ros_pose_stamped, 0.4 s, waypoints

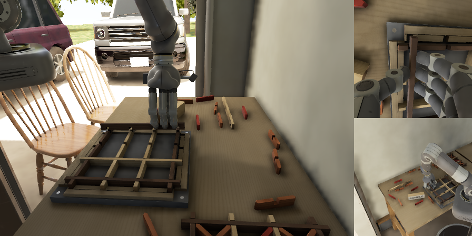R 419 -215 77, -12 -16 -98, -62 -76 20, 6, tips 0 -16 176, 30 13 178, 0 13 178, -30 13 178. Base. Camera 92 -755 396, 51 74 -44, 82 -58 -3
pose: {position: {x: 0.4193, y: -0.2148, z: 0.0767}, orientation: {x: 0.937, y: -0.336, z: -0.031, w: 0.095}}
gripper: {position: 0.0062}
thumb: {thumb_x: 0.0000, thumb_y: -0.0161, thumb_z: 0.1758}
index: {index_x: 0.0303, index_y: 0.0129, index_z: 0.1780}
middle: {middle_x: 0.0000, middle_y: 0.0134, middle_z: 0.1777}
ring: {ring_x: -0.0303, ring_y: 0.0130, ring_z: 0.1779}
base: {forward: 0.0000, left: 0.0000, turn_left: 0.000}

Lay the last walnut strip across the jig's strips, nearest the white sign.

pose: {position: {x: 0.4193, y: -0.2149, z: 0.0754}, orientation: {x: 0.937, y: -0.334, z: -0.033, w: 0.096}}
gripper: {position: 0.0000}
thumb: {thumb_x: 0.0000, thumb_y: -0.0081, thumb_z: 0.1731}
index: {index_x: 0.0303, index_y: 0.0086, index_z: 0.1763}
middle: {middle_x: 0.0000, middle_y: 0.0109, middle_z: 0.1773}
ring: {ring_x: -0.0303, ring_y: 0.0084, ring_z: 0.1768}
